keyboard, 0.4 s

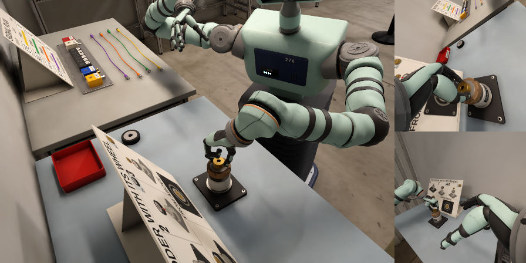R -32 349 803, 49 62 -61, -72 -10 -68, 81, tips 13 -10 103, 18 89 104, 3 90 105. L 21 516 483, 1 100 0, 92 -1 -40, 12, tips 12 -22 104, 13 -58 106, 6 -36 58. Base. Camera 619, -4 65 76, 100 6 0

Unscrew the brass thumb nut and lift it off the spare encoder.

L> q43 x12 middle 0 0 -3
